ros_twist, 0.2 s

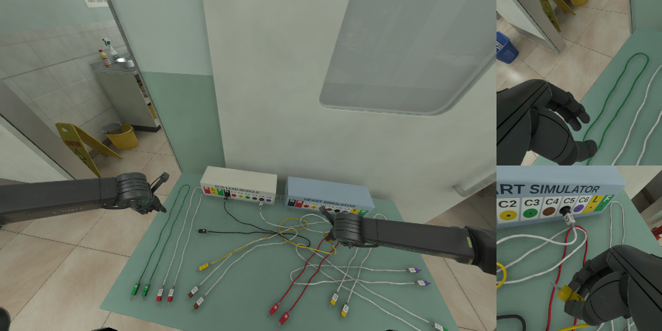R 374 -296 76, 0 29 -96, 38 -89 -26, 8, tips 12 30 104, 20 51 105, 5 50 106, -8 36 47, -18 35 43. L 433 309 174, 1 -30 -95, -48 -84 26, 19, tips 13 -23 104, 20 -55 105, 5 -55 105, -8 -34 55, -18 -33 50. Base. Camera 134 1 694, 70 0 -71, 1 -100 0

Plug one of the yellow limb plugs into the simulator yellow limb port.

right_twist: {linear: {x: 0.015, y: -0.176, z: 0.000}, angular: {x: -0.12, y: -0.07, z: -0.69}}
right_gripper: {position: 0.000}
right_thumb: {thumb_x: 0.000, thumb_y: 0.000, thumb_z: 0.000}
right_index: {index_x: 0.000, index_y: 0.000, index_z: 0.000}
right_middle: {middle_x: 0.000, middle_y: 0.000, middle_z: 0.000}
right_ring: {ring_x: 0.000, ring_y: 0.000, ring_z: 0.000}
right_little: {little_x: 0.000, little_y: 0.000, little_z: 0.000}
left_twist: {linear: {x: 0.000, y: 0.000, z: 0.000}, angular: {x: 0.00, y: 0.00, z: 0.00}}
left_gripper: {position: 0.020}
left_thumb: {thumb_x: 0.000, thumb_y: 0.000, thumb_z: 0.000}
left_index: {index_x: 0.000, index_y: 0.000, index_z: 0.000}
left_middle: {middle_x: 0.000, middle_y: 0.000, middle_z: 0.000}
left_ring: {ring_x: 0.000, ring_y: 0.000, ring_z: 0.000}
left_little: {little_x: 0.000, little_y: 0.000, little_z: 0.000}
cmd_vel: {linear: {x: 0.000, y: 0.000}, angular: {z: 0.00}}
